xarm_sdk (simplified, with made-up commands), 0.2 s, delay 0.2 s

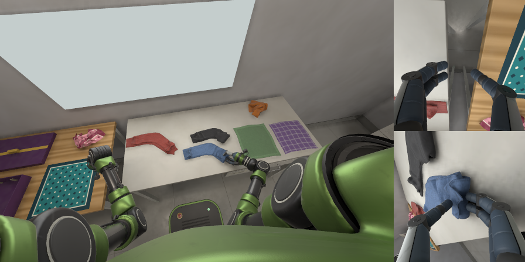R 409 -277 828, 49 42 -77, -58 -50 -64, 24, tips 0 -21 145, 12 20 147, -12 20 147. L 439 455 883, 0 0 -100, 3 100 0, 42, tips 0 30 145, 12 -29 147, -12 -29 147. Base. Head -11 57. Camera 101 -13 1701, 53 -10 -84, -19 -98 0
right.set_servo_cartesian([409.2, -276.6, 828.3, -140.1, -0.1, -49.3])
right.set_gripper_position(165)
right.move_thumb(0.0, -21.4, 145.5)
right.move_index(11.5, 20.1, 146.6)
right.move_middle(-11.5, 20.1, 146.7)
left.set_servo_cartesian([439.5, 454.8, 882.5, 179.8, 0.1, 178.1])
left.set_gripper_position(284)
left.move_thumb(0.0, 30.3, 145.3)
left.move_index(11.5, -29.3, 146.5)
left.move_middle(-11.5, -28.8, 146.6)
base.move(0.0, 0.0, 0.0)
head.move(-10.8, 57.0)

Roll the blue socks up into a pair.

right.set_servo_cartesian([415.4, -272.3, 828.7, -140.0, -0.2, -49.3])
right.set_gripper_position(162)
right.move_thumb(0.0, -21.5, 145.4)
right.move_index(11.5, 20.0, 146.5)
right.move_middle(-11.5, 20.2, 146.7)
left.set_servo_cartesian([439.5, 455.0, 882.5, 179.8, 0.1, 178.1])
left.set_gripper_position(285)
left.move_thumb(0.0, 30.3, 145.2)
left.move_index(11.5, -29.5, 146.6)
left.move_middle(-11.5, -28.6, 146.6)
base.move(0.1, 0.0, 0.0)
